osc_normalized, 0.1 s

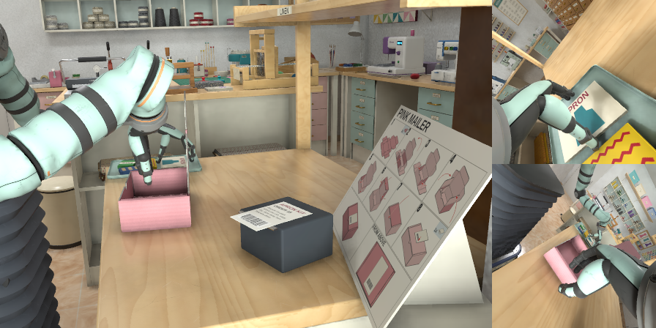R 423 -200 923, 7 10 -99, -14 99 9, 34, tips 13 16 105, 17 63 105, 3 63 105. L 488 376 800, -1 0 -100, -100 -2 1, 81, tips 13 11 103, 18 -86 105, 3 -88 105. Base. Camera 458 -1001 1142, 17 95 -26, 98 -18 -3

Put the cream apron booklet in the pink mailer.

[0.000, 0.000, 0.000, 0.000, 0.000, 0.000, 0.15, 0.000, 0.000, 0.000, 0.000, 0.000, 0.000, 0.000, 0.000, 0.000, 0.000, 0.000, 0.000, 0.000, 0.000, 0.000, -0.97, -0.001, 0.042, -0.008, -0.001, -0.036, -0.008, 0.000, -0.010, 0.000, 0.000, 0.000, 0.000]
